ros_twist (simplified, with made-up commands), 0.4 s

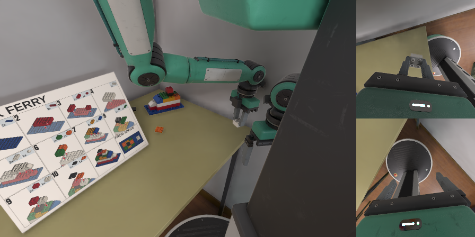R 124 -103 108, 0 0 -100, 0 -100 0, 110. L 376 -139 62, 1 1 -100, -96 -27 -1, 30. Base. Camera -204 190 491, 82 -11 -56, -12 -99 1

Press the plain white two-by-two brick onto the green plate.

right_twist: {linear: {x: 0.000, y: 0.000, z: 0.000}, angular: {x: 0.00, y: 0.00, z: 0.00}}
right_gripper: {position: 0.110}
left_twist: {linear: {x: 0.075, y: 0.092, z: 0.173}, angular: {x: 0.00, y: 0.00, z: 0.02}}
left_gripper: {position: 0.015}
cmd_vel: {linear: {x: 0.000, y: 0.000}, angular: {z: 0.000}}
